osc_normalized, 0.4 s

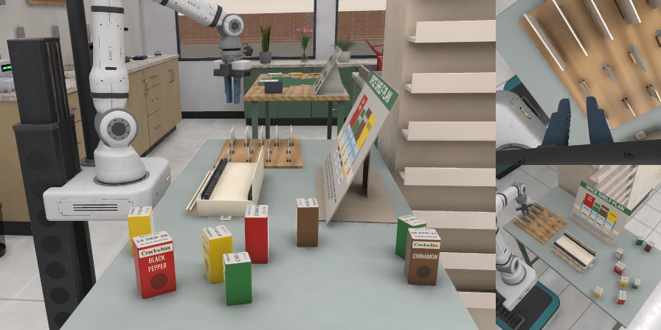R 393 151 174, 0 0 -100, 87 -49 0, 18. Base. Camera 509 -1327 418, -5 95 -30, 100 4 -2

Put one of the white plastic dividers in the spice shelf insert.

[-0.059, 0.257, -0.253, -0.001, -0.002, 0.436, 0.68, 0.000, 0.000, 0.000]
